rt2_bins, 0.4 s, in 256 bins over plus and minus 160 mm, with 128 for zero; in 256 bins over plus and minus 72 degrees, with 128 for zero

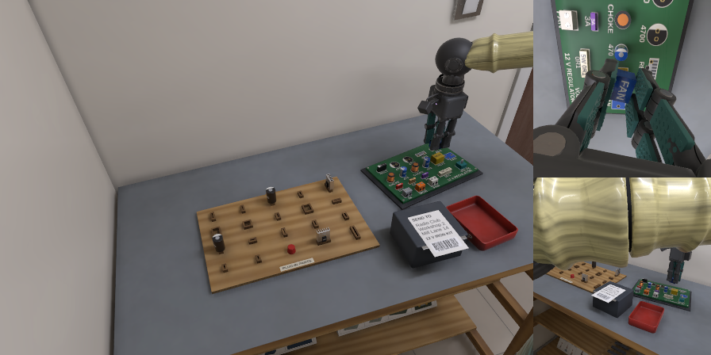R 649 -526 96, 0 0 -100, 91 -42 0, 20. Base. Camera 170 311 766, 65 -40 -65, -59 -80 -9

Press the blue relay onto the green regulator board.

0 119 90 105 128 129 148 230 128 128 128
